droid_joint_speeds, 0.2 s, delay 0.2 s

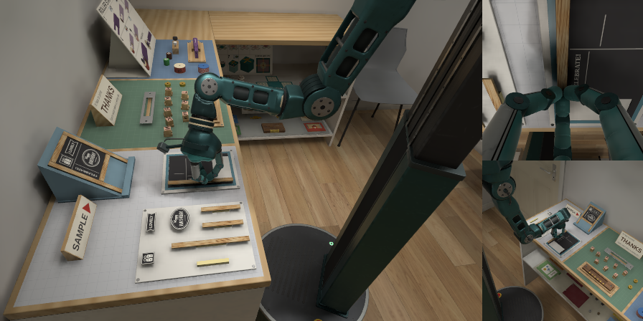R joints -22 10 90 35 -88 117, 392 193 885, -8 -5 -100, -2 -100 5, 2, tips 0 -10 153, 9 5 153, -6 3 152. Torso joints 804. Base. Camera 152 683 1456, 21 -70 -68, -94 -35 7

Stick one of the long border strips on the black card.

[0.01, 0.00, -0.09, 0.01, 0.06, -0.08, 1.00, 0.000, 0.000, 0.000, 0.000, 0.000, 0.000, 0.000, 0.000, 0.000, 0.000, 0.000, 0.000, 0.00]
